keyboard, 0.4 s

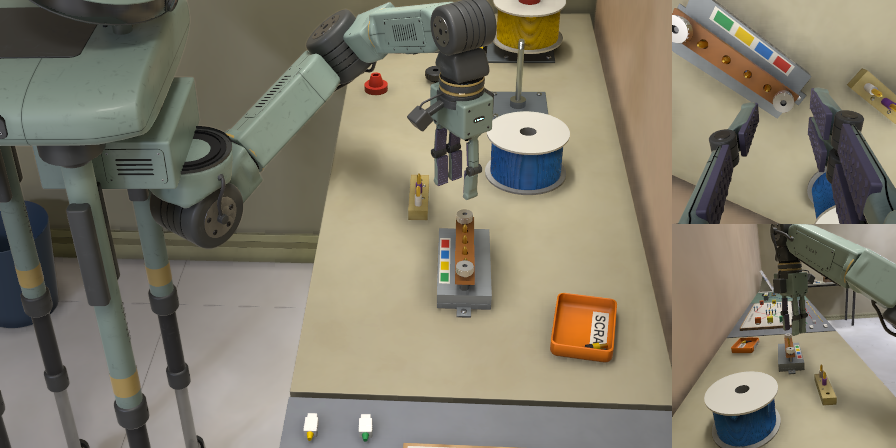R 145 865 1335, 0 100 0, -51 0 86, 43. Base. Camera 1719, -3 58 82, 100 4 0

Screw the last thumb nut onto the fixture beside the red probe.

> a38 r39 s18 z57
